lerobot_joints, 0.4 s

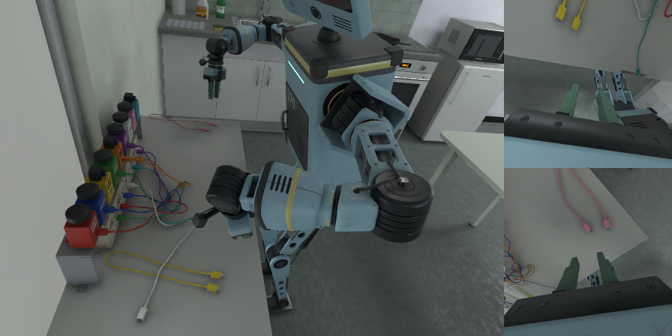R joints 84 89 -83 122 -84 71 -111, 332 -392 175, 3 25 -97, -63 -75 -22, 34. L joints 123 80 -122 111 -67 87 -154, 316 392 199, -32 -28 -91, 4 -96 29, 34. Torso joints 496. Base. Camera 465 895 798, -21 -76 -62, -98 17 13
{"right_j1.pos": 84.3, "right_j2.pos": 89.2, "right_j3.pos": -82.9, "right_j4.pos": 121.8, "right_j5.pos": -84.3, "right_j6.pos": 71.2, "right_j7.pos": -110.9, "right_grip.pos": 31, "left_j1.pos": 123.1, "left_j2.pos": 79.9, "left_j3.pos": -121.5, "left_j4.pos": 110.7, "left_j5.pos": -66.9, "left_j6.pos": 86.6, "left_j7.pos": -153.6, "left_grip.pos": 31, "t1.pos": 495.7, "forward.pos": 0.0, "left.pos": 0.0, "turn_left.pos": 0.0}

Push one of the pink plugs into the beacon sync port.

{"right_j1.pos": 81.2, "right_j2.pos": 87.7, "right_j3.pos": -83.5, "right_j4.pos": 128.1, "right_j5.pos": -103.2, "right_j6.pos": 68.8, "right_j7.pos": -73.7, "right_grip.pos": 31, "left_j1.pos": 123.1, "left_j2.pos": 79.9, "left_j3.pos": -121.5, "left_j4.pos": 110.7, "left_j5.pos": -66.9, "left_j6.pos": 86.5, "left_j7.pos": -153.6, "left_grip.pos": 31, "t1.pos": 495.6, "forward.pos": 0.0, "left.pos": 0.0, "turn_left.pos": 0.0}
